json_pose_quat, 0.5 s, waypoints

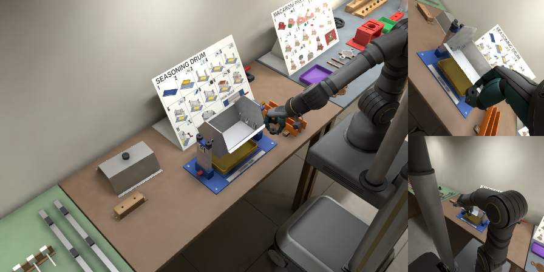R 266 295 186, 0 0 -100, 98 19 0, 10, tips 13 23 104, 13 53 105, 6 37 54. Base. Camera -236 1101 1116, 50 -48 -72, -70 -72 -1
{"arm": {"position": [0.266, 0.295, 0.186], "rotation": [0.000, 0.635, 0.773, 0.002], "gripper": 0.010, "thumb": [0.013, 0.023, 0.104], "index": [0.013, 0.053, 0.105], "middle": [0.006, 0.037, 0.054]}, "base": [0.000, 0.000, 0.000]}

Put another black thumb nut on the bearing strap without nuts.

{"arm": {"position": [0.373, 0.232, 0.258], "rotation": [0.000, 0.534, 0.845, 0.000], "gripper": 0.000, "thumb": [0.014, 0.037, 0.100], "index": [0.014, 0.040, 0.101], "middle": [0.006, 0.038, 0.053]}}
